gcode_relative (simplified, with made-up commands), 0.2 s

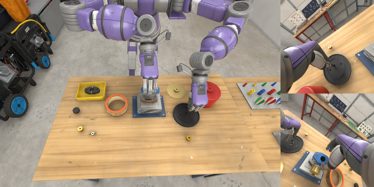R 573 4 186, 0 2 -100, 100 2 0, 56, tips 15 11 124, 21 82 125, 4 82 125, -13 83 122. L 627 192 77, 0 1 -100, -100 -4 0, 0, tips 15 -38 125, 16 -54 126, 6 -44 67, -10 -41 59. Base. Camera 939 -57 631, -59 2 -81, 3 100 1

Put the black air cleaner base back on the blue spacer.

T1 G91 G1 X0.3 Y0.1 Z5.5 A0.0 B0.0 C0.0 S56.2
T2 G91 G1 X0.0 Y0.0 Z0.0 A0.0 B0.0 C0.0 S0.4
